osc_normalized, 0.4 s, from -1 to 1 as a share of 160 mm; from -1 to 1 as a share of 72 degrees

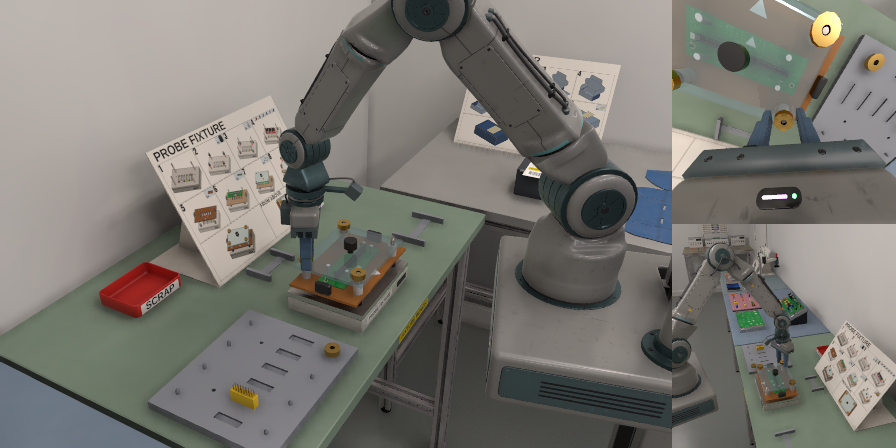R 514 -18 107, 0 0 -100, -23 97 0, 34. Base. Camera 204 920 725, 23 -84 -48, -96 -26 0

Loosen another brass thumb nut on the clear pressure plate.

[0.003, 0.000, 0.000, 0.002, 0.003, -0.237, 0.59, 0.000, 0.000, 0.000]
